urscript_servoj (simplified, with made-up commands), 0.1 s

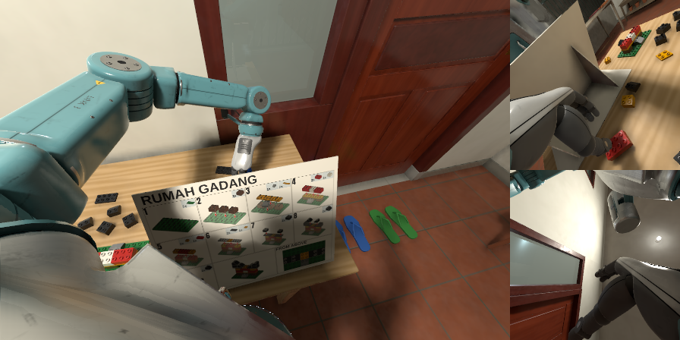R joints -11 15 23 140 -30 40 30, 378 -244 429, 90 21 38, -43 54 72, 96, tips 15 -12 123, 21 106 124, 4 106 125. L joints 92 37 -107 76 120 -90 -129, 442 239 100, 0 0 -100, 95 30 0, 46, tips 15 -16 124, 21 -77 125, 4 -77 125. Torso joints 280. Base. Head 29 52. Camera 147 35 586, 54 30 -78, 48 -88 0
right: servoj([-0.1911, 0.2591, 0.3949, 2.4448, -0.5184, 0.6907, 0.5233])
right: rq_move(0)
right: set_thumb([0.015, -0.012, 0.123])
right: set_index([0.021, 0.106, 0.124])
right: set_middle([0.004, 0.106, 0.125])
left: servoj([1.6056, 0.6467, -1.8702, 1.3234, 2.1026, -1.5786, -2.2456])
left: rq_move(133)
left: set_thumb([0.015, -0.016, 0.124])
left: set_index([0.021, -0.077, 0.125])
left: set_middle([0.004, -0.077, 0.125])
set_torso([0.280])
set_base([0.000, 0.000, 0.0000])
set_head([0.4999, 0.8992])

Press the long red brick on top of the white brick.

right: servoj([-0.1950, 0.2564, 0.3924, 2.4534, -0.5212, 0.6883, 0.5214])
left: servoj([1.6071, 0.6568, -1.8705, 1.3359, 2.1005, -1.5740, -2.2444])
left: set_middle([0.004, -0.077, 0.126])
set_base([0.008, -0.005, -0.0247])
